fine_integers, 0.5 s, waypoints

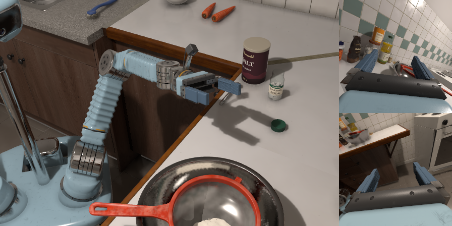R 336 -281 936, 73 64 -26, 64 -76 -10, 94. L 348 594 1105, 87 42 25, 39 -90 19, 94. Camera 1061 351 1681, -76 12 -64, 20 98 -5
33584,-28060,93574,-20601,-6620,-15284,9400,34758,59432,110515,-17140,-5806,-23170,9400

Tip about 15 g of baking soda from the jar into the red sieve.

33577,-28021,93594,-20603,-6619,-15283,9400,29889,73976,108214,-14969,-11122,-18631,9400
